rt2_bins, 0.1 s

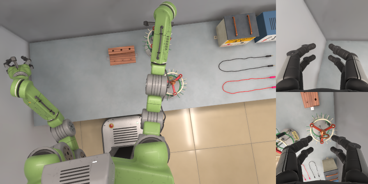R 660 -331 329, 12 -3 -99, 98 -14 13, 50, tips 19 -33 147, 18 33 147, -18 33 147, -18 -34 147. L 561 415 389, 67 42 -61, 22 -90 -38, 34, tips 18 25 147, 18 -25 147, -18 -26 146, -18 27 146. Base. Camera 235 -180 1345, 11 1 -99, -11 -99 -2

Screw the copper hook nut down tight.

0 117 130 133 124 115 128 153 128 128 128 128 128 128 128 128 128 128 128 128 128 128 128 128 128 128 187 128 128 128 128 128 128 128 128 128 128 128 128 128 128 128
